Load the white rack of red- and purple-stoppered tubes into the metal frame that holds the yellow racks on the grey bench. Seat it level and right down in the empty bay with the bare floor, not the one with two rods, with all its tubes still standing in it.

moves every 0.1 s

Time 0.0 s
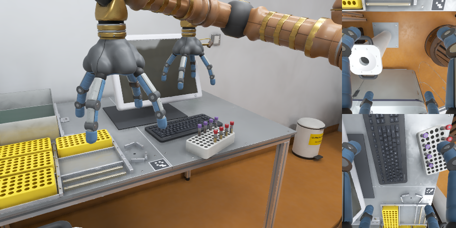C521 R520562521500600500468500405195t500390679i609500679m500609679r391500679e606506579 L470555393500600500532500595196t500610679i610500679m500390679r390500679e553500454

R501499499 L501500499
Lt500502499i502500499m500498499r498500499
Lt500510494i510500495m500490495r490500495
L501499498t500519488i520500489m500480489r480500489
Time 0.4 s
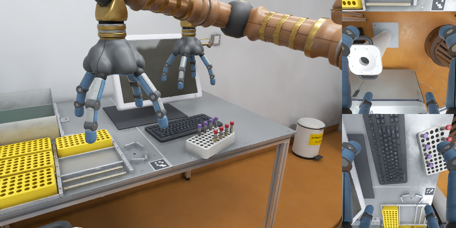C521 R520562521500600500468500405195t500390679i609500679m500609679r391500679e606506579 L470555393500600500532500595196t500613677i612500678m500388678r388500678e553500454

Lt500523483i524500485m500476485r476500485
Lt500518486i520500487m500480487r480500487
Lt500510491
Lt500503496
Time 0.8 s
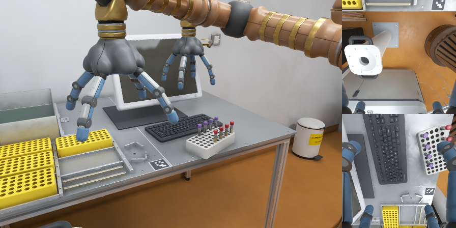C521 R520562521500600500468500405195t500390679i609500679m500609679r391500679e606506579 L470555393500600500532500595196t500637659i637500662m500363662r363500662e553500454

Lt500500499
Lt500497503i500500499m500500499r500500499
R506499502 L505502504500501500500t500494506i494500503m500506503r506500503
R514499509 L512507512501502501500t500495505
R523499517 L520511522501503502500t500496504i494500503m500506503r506500503
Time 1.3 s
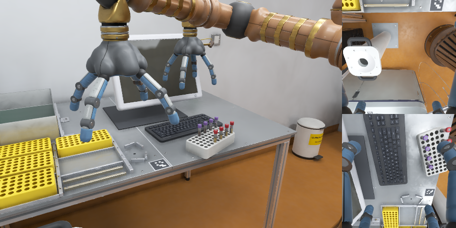C521 R523562523500600500468500405195t500390679i609500679m500609679r391500679e609506581 L472556395500600500533500594196t500632664i634500664m500366664r366500664e556501457

R530499522e529503515 L527514531501504502500t500496503i495500502m500505502r505500502e531509524
R533499525e533502516 L530516536501505501500t500500499i500500499m500500499r500500499e536510525
R534499525e535503515 L531518536500506501500t500494503i492500504m500508504r508500504e540511525
R533499524e534506513 L531519536501506502500t500499501i498500501m500502501r502500501
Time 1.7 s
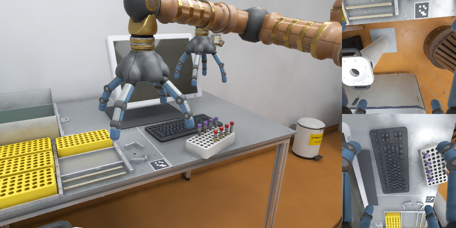C521 R537562534499600500468500405195t500390679i609500679m500609679r391500679e625507588 L485563411497600501540500592196t500629665i629500666m500371666r371500666e573505468

R532499523e535506512 L531519537501506502500t500496502i492500504m500508504r508500504
R532499524e535505510 L532519537501505501500t500501500i501500500m500499500r499500500
R533499525e537504509 L532519537501505501500
R533499524e537502507 L532518537501506501500
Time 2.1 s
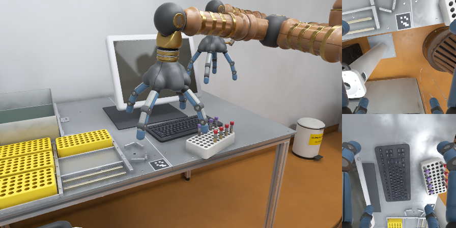C521 R551562545500600500468500405195t500390679i609500679m500609679r391500679e642509593 L499572427494600503547500588196t500627667i626500668m500374668r374500668e593510476

R532499523e539487504 L532518538501506501500
R527499519e536482502 L532519537502506502500
R520498514e526491501 L531518537502506502500
R512499508 L531518537501505501500
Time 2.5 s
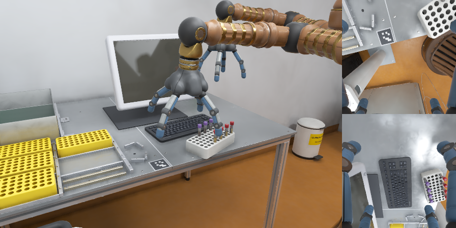C521 R563562554500600500468500405195t500390679i609500679m500609679r391500679e658504594 L513580445491599505555500583196t500628667i627500667m500373667r373500667e615516481

R504499503e502502500 L531517537501505501500e545525502
Re499501500 L522512527501504501500e530528499
L510505510e512526499
L502500500e497527498
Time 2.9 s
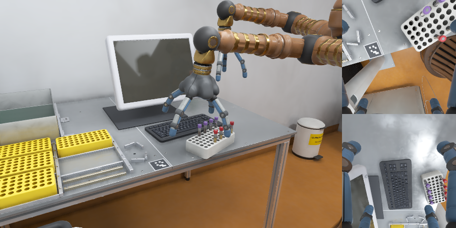C521 R564562555500600500468500405195t500390679i609500679m500609679r391500679e659504594 L522586456490599506560501580196t500628667i627500667m500373667r373500667e628527481

Le494526498
R501499498 Le493525497
Le493526496
Le493527495
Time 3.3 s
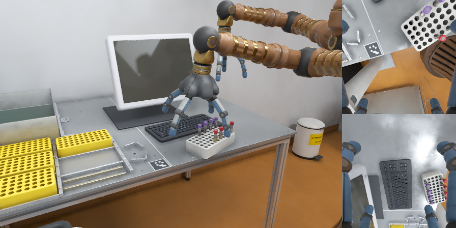C521 R564562555500600500468500405195t500390679i609500679m500609679r391500679e659504594 L522585456490599506560501580196t500628667i627500667m500373667r373500667e626539479

L503501501501501500500e497525495
L514507516501503501500
L527513531501505502500
L534515539502506502500
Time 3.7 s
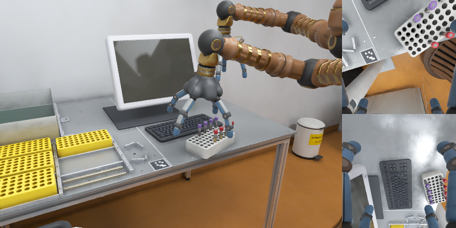C521 R563562555500600500468500405195t500390679i609500679m500609679r391500679e659504594 L528589463489599507563501578196t500628667i627500667m500373667r373500667e634548477

L533515539502506502500
L531514536501505502500
L527512532501505501500e533505492
L521509525501504501500
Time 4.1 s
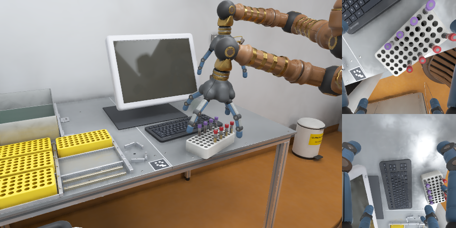C521 R564562555500600500468500405195t500390679i609500679m500609679r391500679e659504594 L541595480487599510569502573196t500628667i627500667m500373667r373500667e651552472

L516506518502503501500
L509503508
L503500501
hold
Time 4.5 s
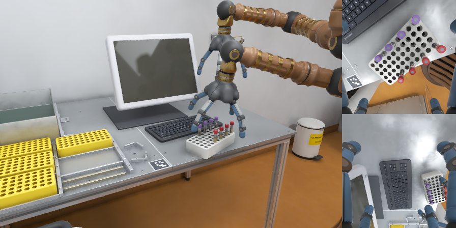C521 R564562555500600500468500405195t500390679i609500679m500609679r391500679e659504594 L545597485486598511570502571196t500628667i627500667m500373667r373500667e656554471

hold
hold
hold
R502498498 L501499498
L501498497
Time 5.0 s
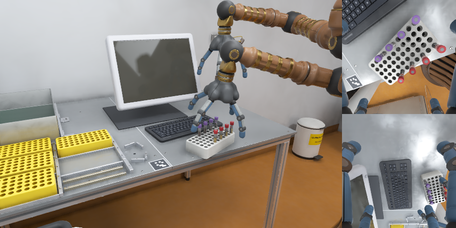C521 R564562555500600500468500405195t500390679i609500679m500609679r391500679e659504594 L545597485486598511571501571196t500628667i627500667m500373667r373500667e656553471

R501498498
hold
L501500499
hold
L500503501
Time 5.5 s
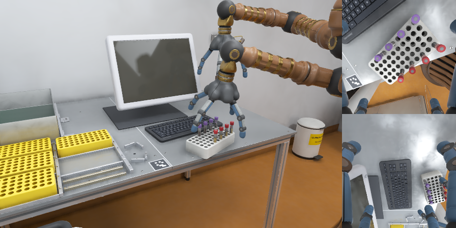C521 R564562555500600500468500405195t500390679i609500679m500609679r391500679e659504594 L545597485486598511571501571196t500628667i627500667m500373667r373500667e656553471

L499510504
L498519506499500500500
L498527506
L499529503
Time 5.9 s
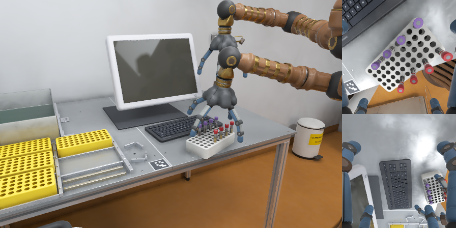C521 R564562555500600500468500405195t500390679i609500679m500609679r391500679e659504594 L544605487487599510570502571196t500628667i627500667m500373667r373500667e655557469

L501526501
R501499498 L501521499e502508496
L501517498
L501511499
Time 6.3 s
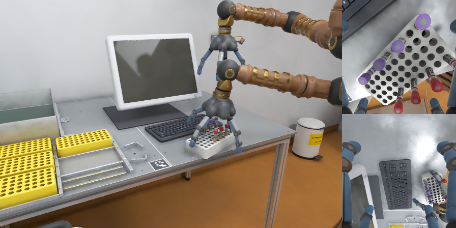C521 R564562555500600500468500405195t500390679i609500679m500609679r391500679e659504594 L545615488487599510571502571196t500628667i627500667m500373667r373500667e656562467

hold
hold
Lt500497502i497500502m500503502r503500502
Lt500491506i492500506m500508506r508500506
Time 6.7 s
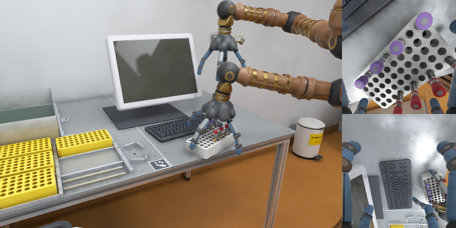C521 R564562555500600500468500405195t500390679i609500679m500609679r391500679e659504594 L545616488486599511571502571196t500627667i627500668m500373668r373500668e656563467

Lt500488508i488500508m500512508r512500508
Lt500490507i489500508m500512508r512500508
Lt500492506i488500507m500512507r512500507
Lt500493504i488500504m500511504r511500504
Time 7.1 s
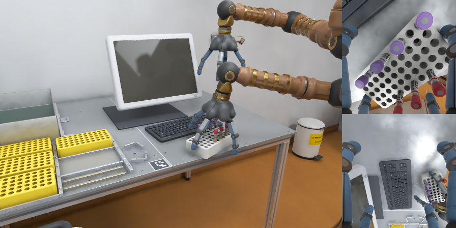C521 R564562555500600500468500405195t500390679i609500679m500609679r391500679e659504594 L544616488486599510571502571196t500614677i612500677m500386676r388500677e656563467

Lt500493502i487500502m500499499r511500502
Lt500505497i489500501r511500501
Li488500500r512500500
Li488500500m500499500r512500500
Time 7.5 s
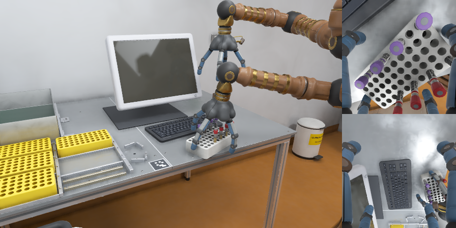C521 R564562555500600500468500405195t500390679i609500679m500609679r391500679e659504594 L544616488487599511571502571196t500618675i597500679m500384675r403500679e656563467

Li488500500m500499500r512500500
Li488500500r512500500
Li488500500r512500500
Li488500500r512500500
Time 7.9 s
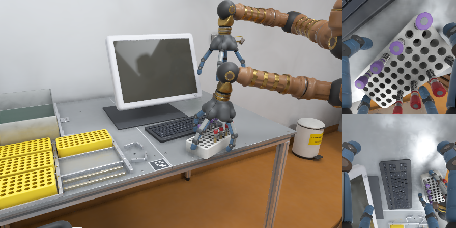C521 R564562555500600500468500405195t500390679i609500679m500609679r391500679e659504594 L545616488486599511571502571196t500619674i584500679m500383675r416500679e656563467

Lt500484506i495500501m500509504r505500501
Lt500473508i483500500m500524508r517500500
Lt500486504i497500500m500501501r504500500
Lt500488503i492500499m500512504r508500499
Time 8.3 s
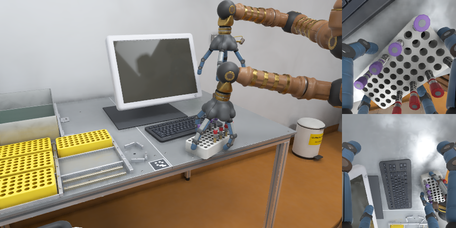C521 R564562555500600500468500405195t500390679i609500679m500609679r391500679e659504594 L545616488487599511571502571196t500608678i571500679m500381675r429500679e656563467

Lt500481505i484500498m500529509r515500498
Lt500473505i471500495m500546510r529500495
hold
Lt500471506i479500496r518500497
Li479499496m501541510
Lt500471506r517499497
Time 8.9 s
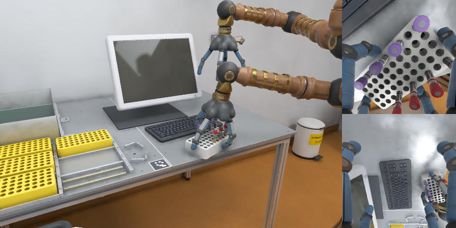C521 R564562555500600500468500405195t500390679i609500679m500609679r391500679e659504594 L545616488487599511571501571196t500609677i563500678m500383675r439500678e656562467

hold
L500499499
L500489499
L499477498
L492467496i480498496r518498496
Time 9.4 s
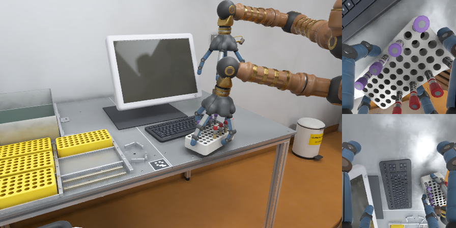C521 R564562555500600500468500405195t500390679i609500679m500609679r391500679e659504594 L544610488487599511571502571196t500609677i563500678m499383675r438500678e656561468

L481465493500501500500
L467476490500503500500
L456489487500504500500e454489513
L451497485500504500500t500472505i480497496m502543510r518497496
